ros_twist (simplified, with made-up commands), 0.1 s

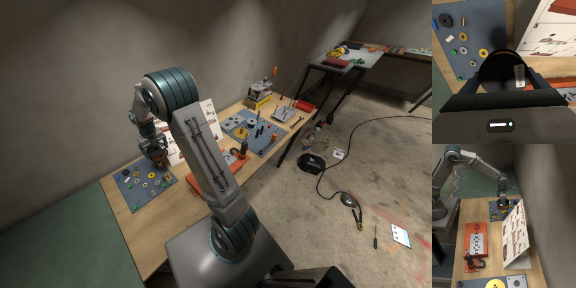R 570 107 186, 0 0 -100, 19 -98 0, 99. Base. Camera -8 108 765, 57 -36 -73, -54 -84 0

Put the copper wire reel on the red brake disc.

twist: {linear: {x: -0.186, y: -0.140, z: 0.046}, angular: {x: 0.00, y: 0.00, z: 0.00}}
gripper: {position: 0.085}
cmd_vel: {linear: {x: 0.000, y: 0.000}, angular: {z: 0.00}}
